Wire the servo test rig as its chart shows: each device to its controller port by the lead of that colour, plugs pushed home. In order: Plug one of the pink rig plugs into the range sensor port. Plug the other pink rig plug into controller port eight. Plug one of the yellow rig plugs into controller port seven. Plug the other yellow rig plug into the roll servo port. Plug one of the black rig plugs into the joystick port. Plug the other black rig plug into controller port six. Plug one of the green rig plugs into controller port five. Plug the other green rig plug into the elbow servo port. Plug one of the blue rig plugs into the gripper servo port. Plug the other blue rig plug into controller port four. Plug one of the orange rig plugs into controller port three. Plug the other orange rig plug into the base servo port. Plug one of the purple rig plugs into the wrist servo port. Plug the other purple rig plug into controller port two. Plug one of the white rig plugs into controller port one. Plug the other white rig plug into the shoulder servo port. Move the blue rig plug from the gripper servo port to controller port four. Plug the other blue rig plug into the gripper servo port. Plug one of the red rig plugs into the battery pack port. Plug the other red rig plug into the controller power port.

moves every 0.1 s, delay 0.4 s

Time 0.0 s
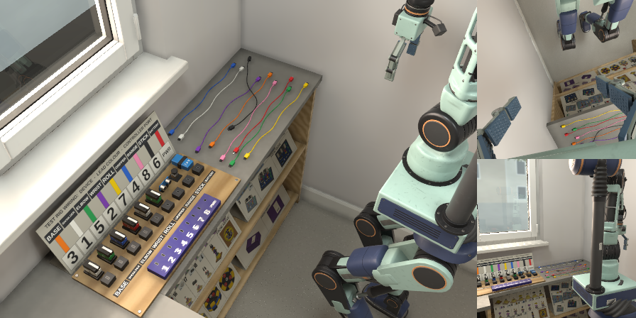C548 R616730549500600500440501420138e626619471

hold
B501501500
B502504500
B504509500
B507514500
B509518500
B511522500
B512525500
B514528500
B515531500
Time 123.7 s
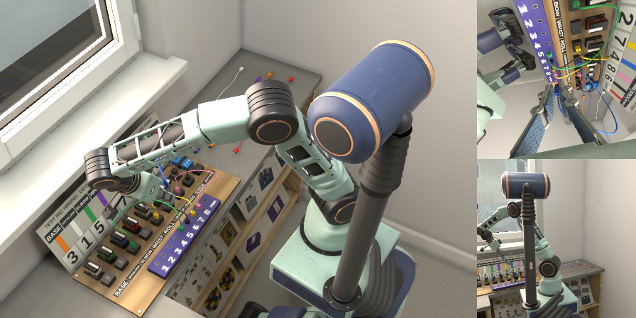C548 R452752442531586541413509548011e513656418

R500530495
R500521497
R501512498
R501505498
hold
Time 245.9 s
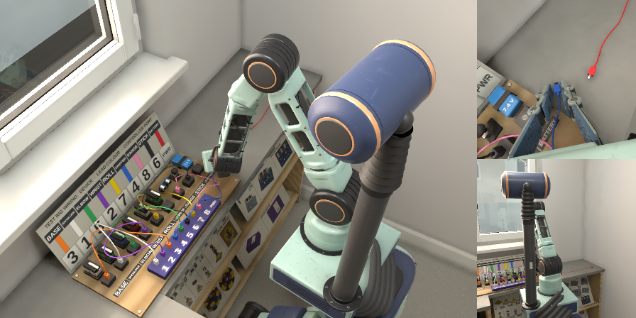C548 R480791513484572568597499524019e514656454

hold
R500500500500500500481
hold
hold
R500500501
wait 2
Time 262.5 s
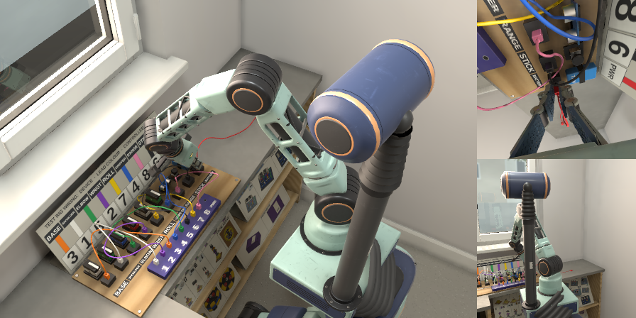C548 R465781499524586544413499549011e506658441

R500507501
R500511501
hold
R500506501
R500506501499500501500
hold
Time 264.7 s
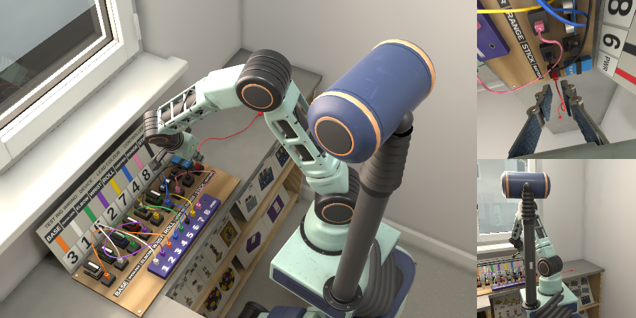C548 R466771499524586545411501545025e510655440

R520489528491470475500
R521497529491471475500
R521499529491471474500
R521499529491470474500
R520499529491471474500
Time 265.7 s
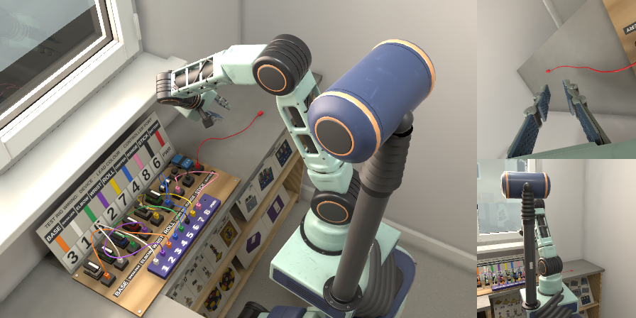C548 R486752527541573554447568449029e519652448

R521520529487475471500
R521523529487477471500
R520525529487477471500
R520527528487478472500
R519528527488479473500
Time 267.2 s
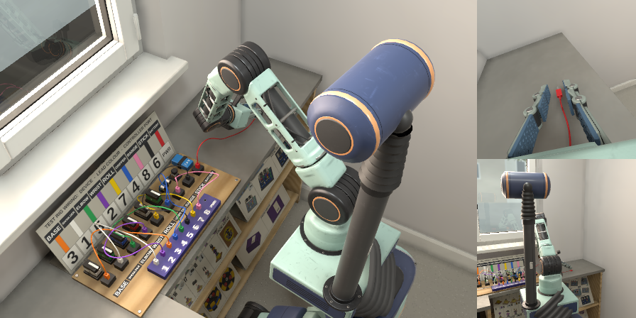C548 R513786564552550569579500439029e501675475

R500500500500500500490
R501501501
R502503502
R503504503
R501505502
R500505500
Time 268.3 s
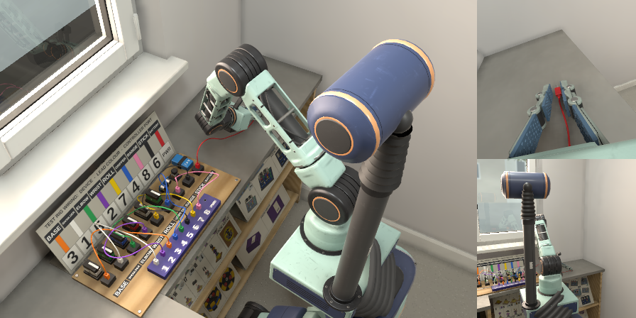C548 R514790565552550569580500440019e500678477

R500500500
hold
hold
hold
hold
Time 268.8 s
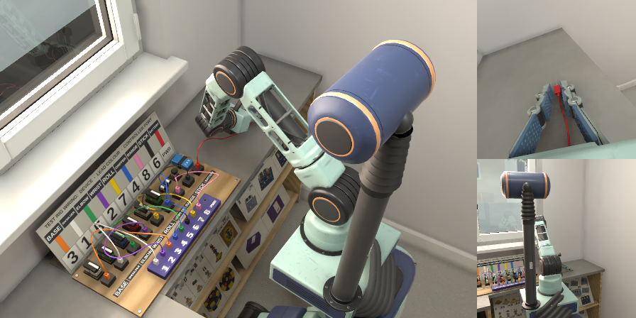C548 R514792565552550569580500440019e499680478

hold
R500500500500500500490
R500500500500500500490
R500500500500500500491
R500500500500500500488
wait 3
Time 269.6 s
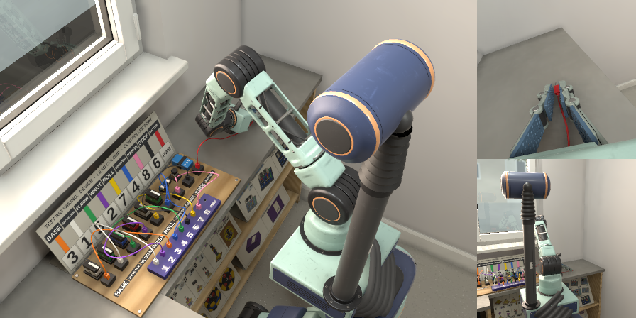C548 R514791565552550569580500440012e499680478

hold
R500495499501502502500
R500489498502505505500
R499482495505510510500
R499478492508515514500
R498476488511520516500
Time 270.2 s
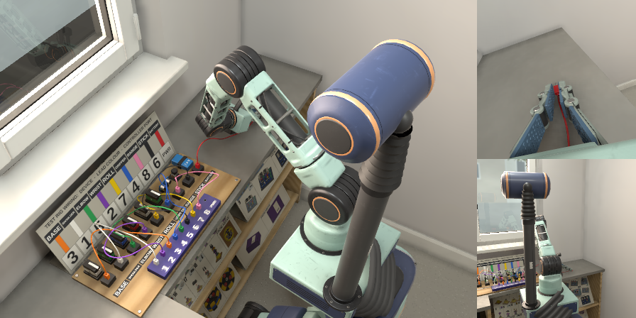C548 R514792565552550569580500440011e499680478

R497477486513523518500
R496481484514525517500
R496484483514526516500
R495486483514527516500
R496486483515527516500
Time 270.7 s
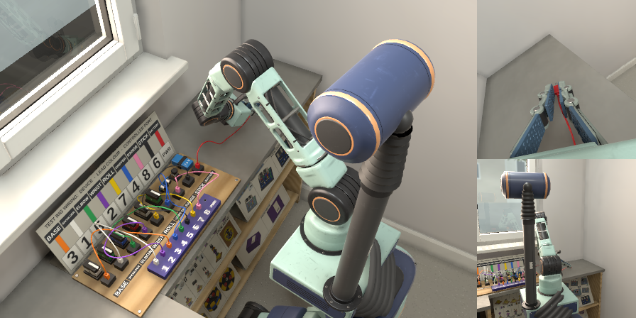C548 R513782562556553563562523425011e503673474

R496487483515526516500
R495487482515526516500
R495487482514526516500
R495487483514526516500
R495486483515527517500
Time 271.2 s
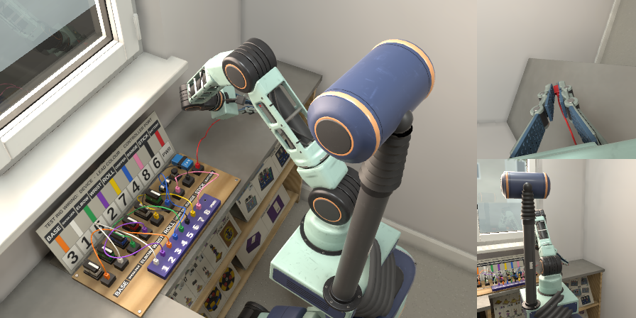C548 R511773553566557549510557419011e504669470

R495487483514526516500
R495487483514526516500
R494487483515527516500
R494487482515527515500
R494488482514527514500
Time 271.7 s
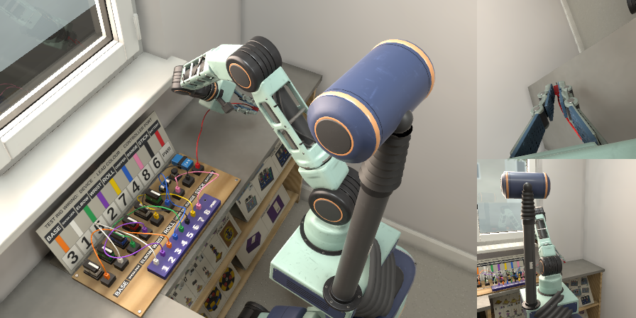C548 R508765543566567533455572447011e507665465

R493491482514527512500
R490493481514529509500
R488494480513530505500
R487496480512531503500
R487498480512531502500
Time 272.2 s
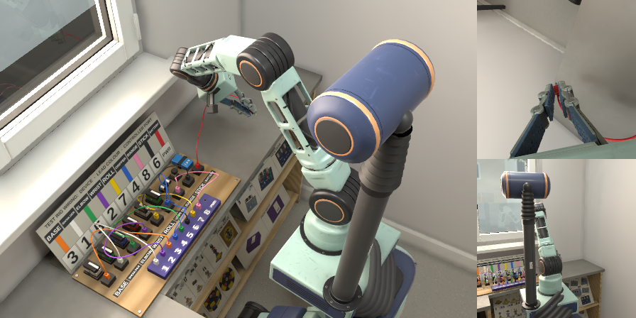C548 R505758533559578522420561499011e512659459

R488498480512532501500
R487497480512532502500
R487498480512532502500
R486498479512532502500
R486498479512532502500
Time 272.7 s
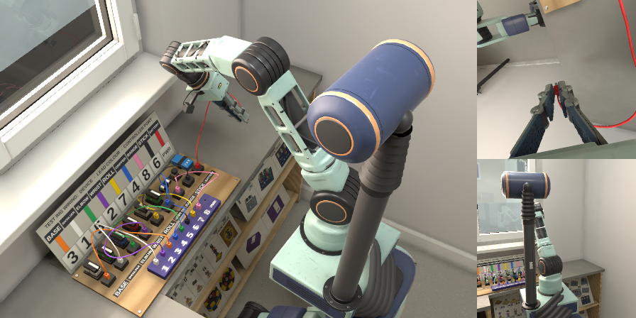C548 R498755523559580509431545557011e509660456

R486497479512532502500
R487498479511531502500e501498496
R485499477511530501500
R482500473510529501500
R476501466509525500500
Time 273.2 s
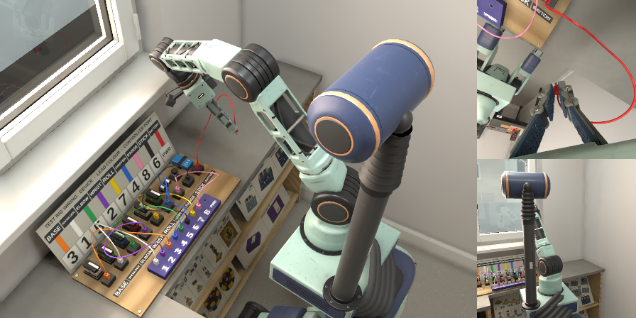C548 R491754511556582492477525594011e504662454

R471504460507521499500
R469510457505516499500
R471516459503512499500
R479524469501508499500
R486530478500505500500
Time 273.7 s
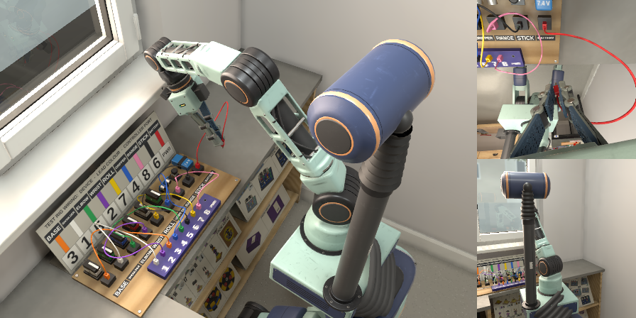C548 R481754497547586481529505595011e504661449

R494533485500503500500
R501532489
R505527493e491507491
R507520495e494505490
R506512496
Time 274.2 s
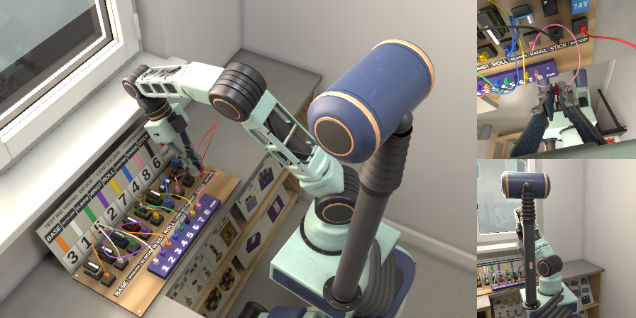C548 R468764478544586476548499588011e497665442

R504507498
R501503499
hold
hold
hold
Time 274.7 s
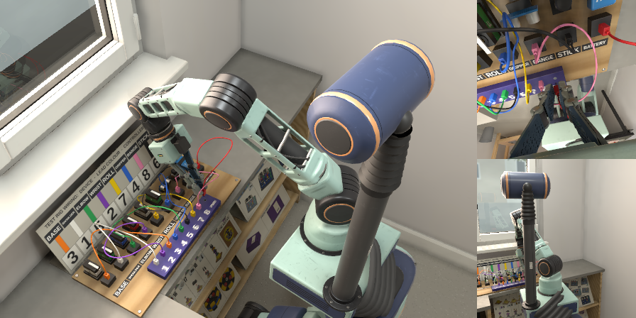C548 R470777474544586476549499587011e493669439

hold
hold
hold
R500504500
R500507500501500500500
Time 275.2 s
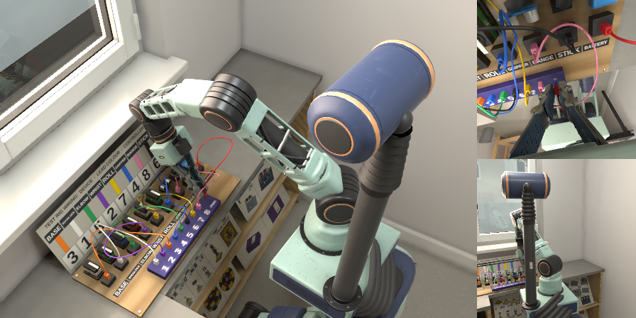C548 R470778474544587476549499587011e493669439

R500507500
R500506500
R500507500
R500507500
R500506500
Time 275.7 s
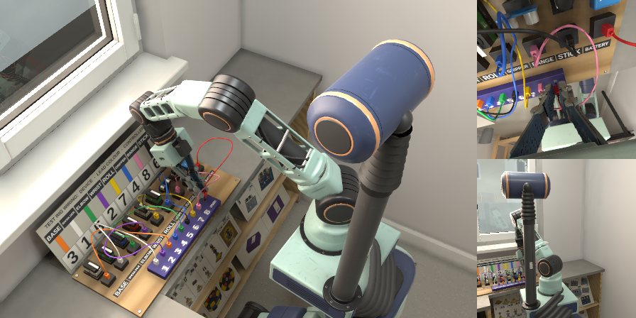C548 R470780474544587477549498587011e492669439

hold
hold
hold
R500507500
R501511500
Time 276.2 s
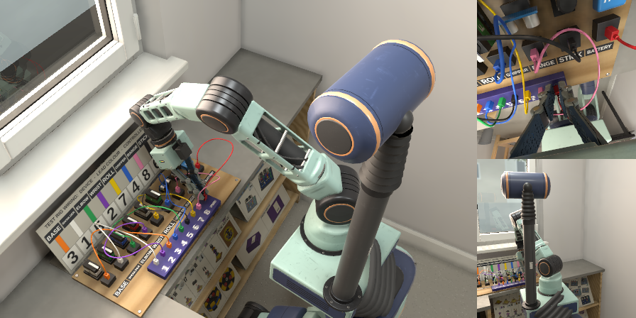C548 R470782474544587477549498587011e491671439

hold
R501507500
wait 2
R500504500
R500501500501500500510
R500501500501500500509
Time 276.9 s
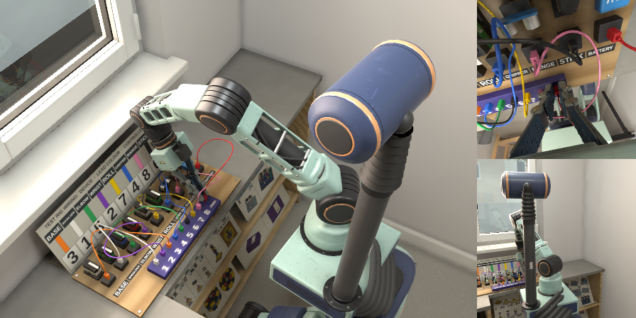C548 R470783474545586477549498587011e490671440

R500500500
hold
R499499500
R499496501
R497492502
R495484503
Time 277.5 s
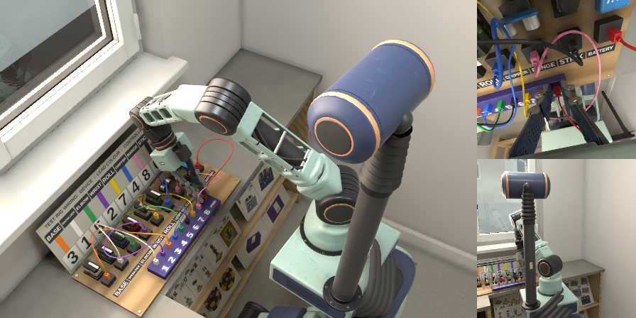C548 R470783474545586477549498587020e490671439

R493475504
R493464504
R495457503
R498452499
R501452494499500500540
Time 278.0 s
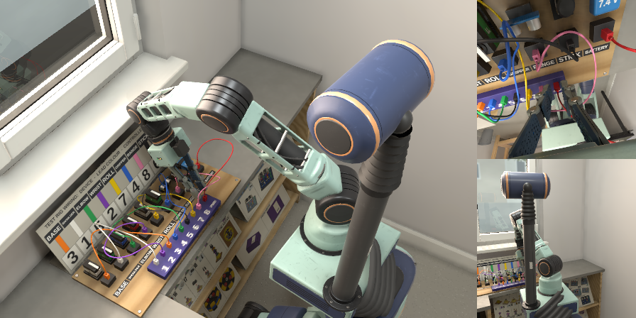C548 R468778475545587477549498587020e491670439

R503452488499500500540
R504454483500500499540
R504462481500500499540
R504470481499500499540e513491486
R504479486499500499529e506495486
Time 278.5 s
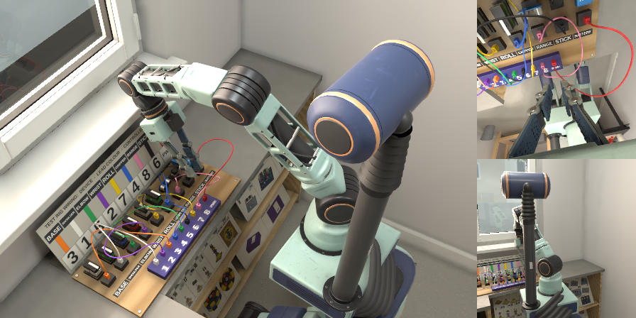C548 R467754474544587477549498587022e500663438

R502488491e502498491
R501495496e501500496
Re500501499
hold
R500500500
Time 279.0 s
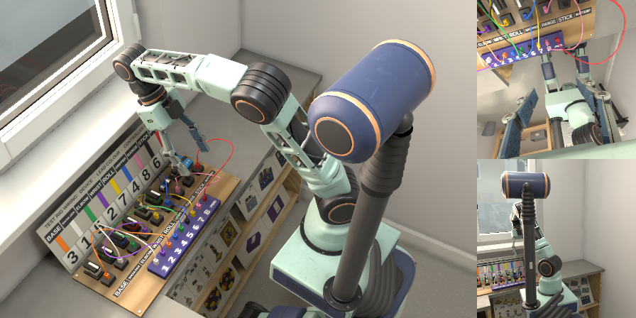C548 R469737465544587477549498587080e509656432

hold
hold
hold
hold
hold
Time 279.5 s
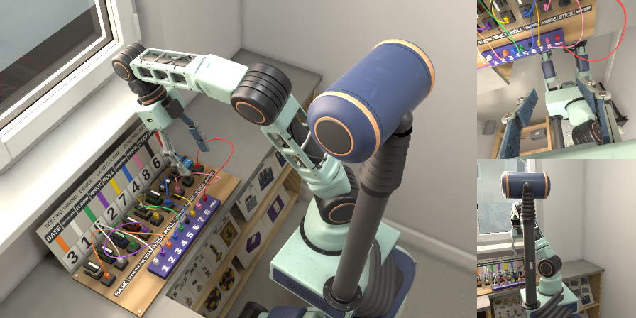C548 R469736464544587477549498587080e509656431

hold
hold
hold
hold
hold
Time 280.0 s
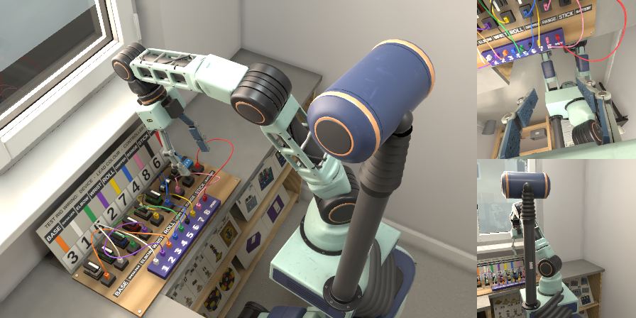C548 R469736464545587477549498587080e509656431

done
